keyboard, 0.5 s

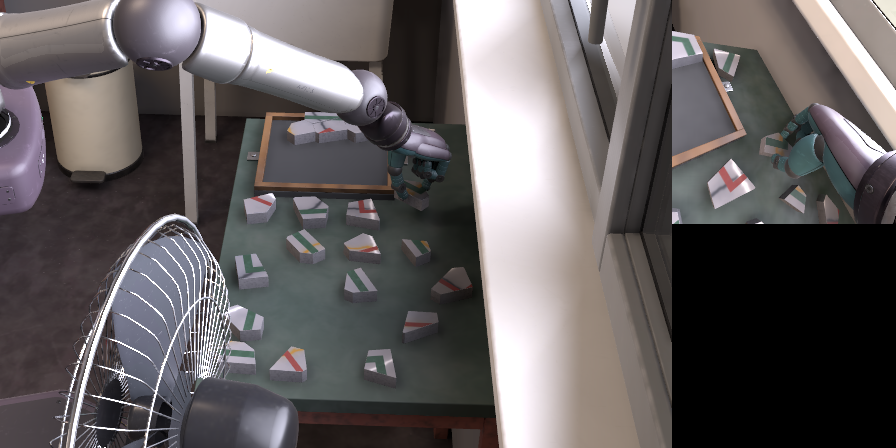R 131 993 1409, 2 100 1, 84 -2 54, 16, tips 15 25 124, 16 67 125, 7 44 64, -10 41 57, -22 41 51. Base. Camera 1052, 1 60 80, 100 -1 0

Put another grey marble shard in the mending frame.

> a30 r6 w37 e20 x15 middle 0 1 -1 ring 0 1 -1 little -1 1 -1
